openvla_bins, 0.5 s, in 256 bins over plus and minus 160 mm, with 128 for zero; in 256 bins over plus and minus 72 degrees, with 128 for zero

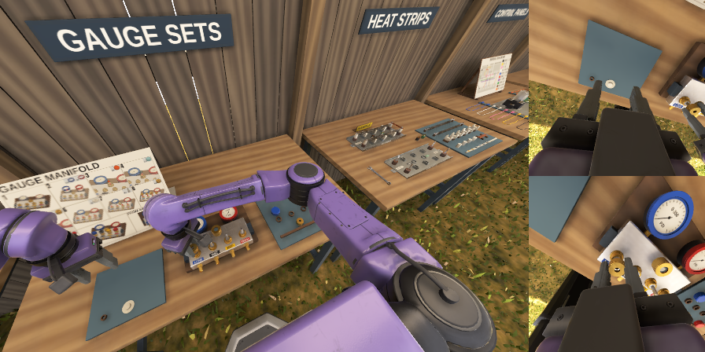R -225 225 552, 0 69 72, 23 -70 68, 27. L -430 245 460, 0 70 72, 82 -41 40, 50. Base. Camera 644, 0 -70 -72

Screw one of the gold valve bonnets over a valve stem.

128 137 137 128 128 128 1 128 128 128 128 128 128 136 128 128 128
